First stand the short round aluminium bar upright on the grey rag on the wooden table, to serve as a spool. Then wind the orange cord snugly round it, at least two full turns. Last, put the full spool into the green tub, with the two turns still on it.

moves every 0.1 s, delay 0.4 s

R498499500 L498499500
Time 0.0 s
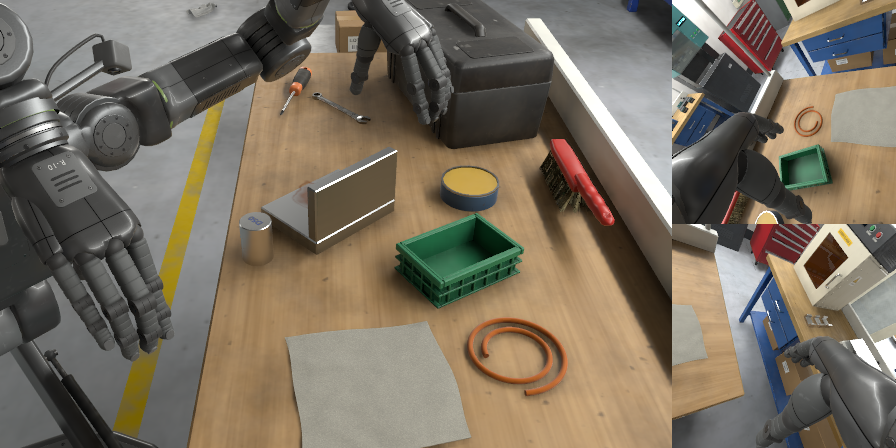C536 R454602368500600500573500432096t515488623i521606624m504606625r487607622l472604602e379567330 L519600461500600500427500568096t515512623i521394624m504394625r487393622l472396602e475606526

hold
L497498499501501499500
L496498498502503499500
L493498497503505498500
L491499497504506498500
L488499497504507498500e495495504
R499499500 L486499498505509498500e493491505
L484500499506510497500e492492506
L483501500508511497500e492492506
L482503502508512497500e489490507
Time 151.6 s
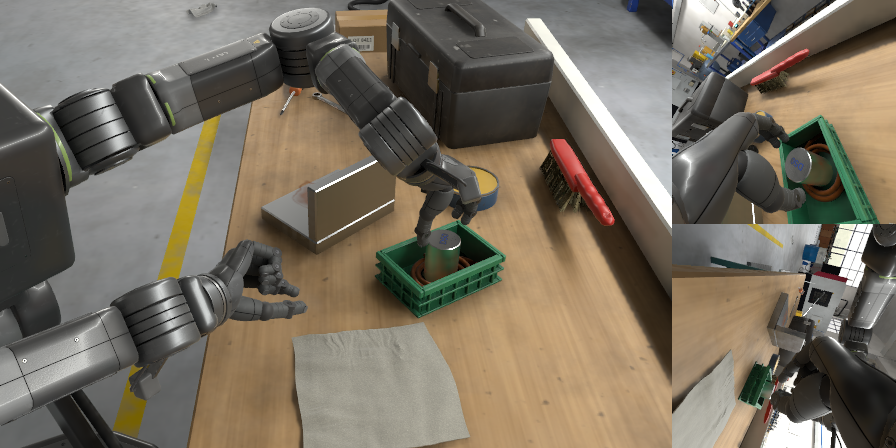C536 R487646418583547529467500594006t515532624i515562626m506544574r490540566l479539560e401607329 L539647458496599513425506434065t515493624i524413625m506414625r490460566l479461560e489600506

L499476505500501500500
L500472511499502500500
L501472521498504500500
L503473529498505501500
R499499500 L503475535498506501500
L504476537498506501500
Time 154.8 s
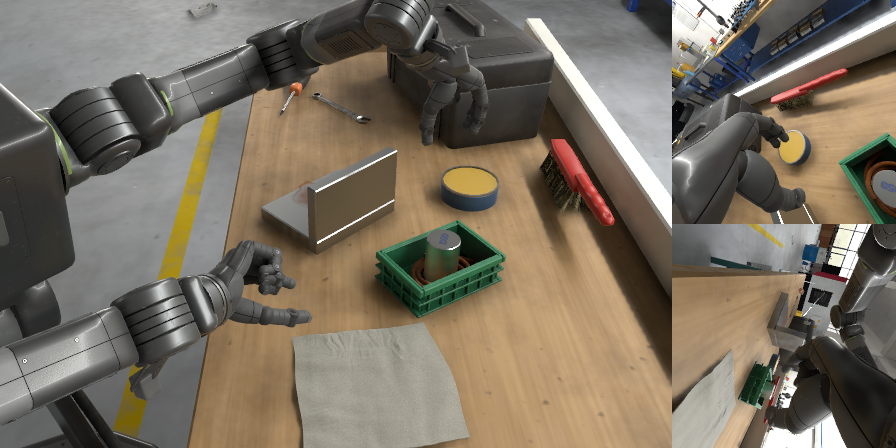C536 R488646418583547529467500594032t515514624i515579626m506544574r490540566l479539560e401607329 L543623484496600507415500447065t515493624i524413625m506414625r490460566l479461560e479609522

done
